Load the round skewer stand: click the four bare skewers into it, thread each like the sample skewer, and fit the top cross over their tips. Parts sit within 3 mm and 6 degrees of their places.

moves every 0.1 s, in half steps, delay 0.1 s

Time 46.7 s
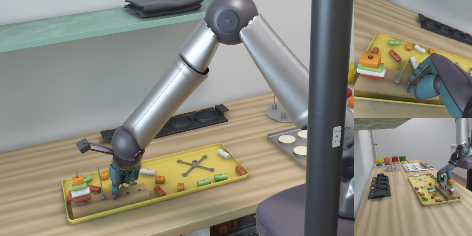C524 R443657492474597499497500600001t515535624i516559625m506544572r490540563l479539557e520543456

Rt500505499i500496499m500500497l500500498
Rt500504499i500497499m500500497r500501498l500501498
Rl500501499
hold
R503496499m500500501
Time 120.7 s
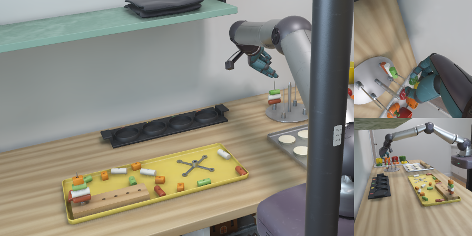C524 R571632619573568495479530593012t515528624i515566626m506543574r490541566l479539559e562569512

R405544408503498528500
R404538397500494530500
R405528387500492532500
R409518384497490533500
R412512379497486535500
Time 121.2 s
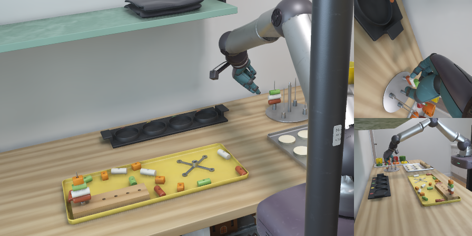C524 R551640602559580498472523593012t515528624i515566626m506543574r490541566l479539559e561555503

R415506378494482536500
R416504376493480538500
R417500377491478537500e540450446
R417500377490474537500
R417498377488470534500
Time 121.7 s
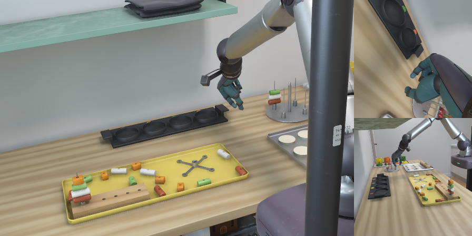C524 R533642579539592501457517588012t515528624i515566626m506543574r490541566l479539559e565542490

R419498377486466533500
R419498379485464533500
R422498382483462532500
R425498386483460530500
R430498389482458528500
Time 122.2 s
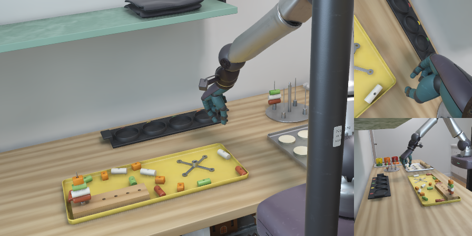C524 R516642556518598499435512575012t515528624i515566626m506543574r490541566l479539559e574536483

R431498392481458525500
R434500395479458525500e572540542
R438500398480456523500e567552550
R441502400480456521500e561560557
R443504402480456521500e551566560
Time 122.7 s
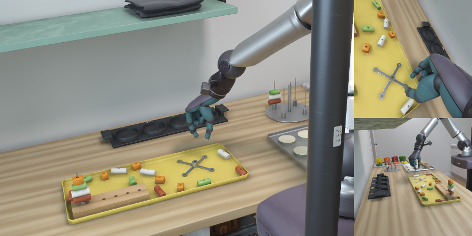C524 R502643535503599490416508553012t515528624i515566626m506543574r490541566l479539559e587541487

R445508401479454518500
R448512404480454516500
R450524405480454514500
R455536410481456512500
R465548429484466509500
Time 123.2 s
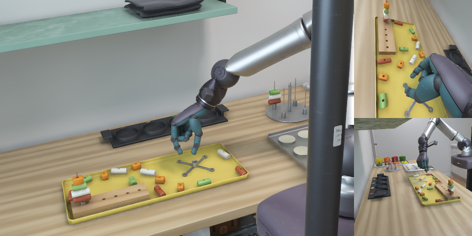C524 R491645516497597477403503525012t515528624i515566626m506543574r490541566l479539559e594554499

R477554450490476505500
R488542473
R496524486497494501500
R500510494
hold
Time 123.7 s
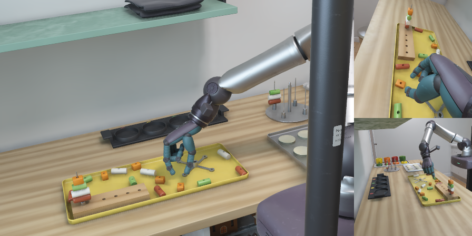C524 R486653506498595469400500508012t515528624i515566626m506543574r490541566l479539559e592565508

hold
hold
R500508483
R500518470
R500530468
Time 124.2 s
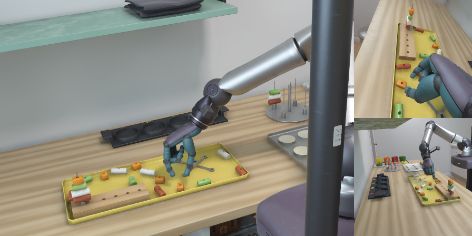C524 R485654505497595469400500508012t515528624i515566626m506543574r490541566l479539559e592565508

R500536477
R502536488
R502532494
R501522496
hold
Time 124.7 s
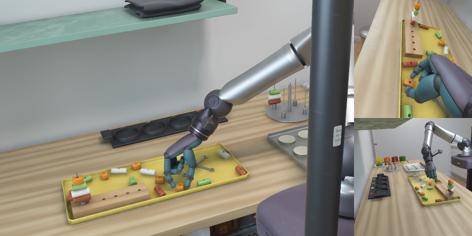C524 R485661502497595469400500508012t515528624i515566626m506543574r490541566l479539559e590567509

R501504498
Rt500504500i500494500
hold
Rt500504500i501494500
Rt500501500i500498499
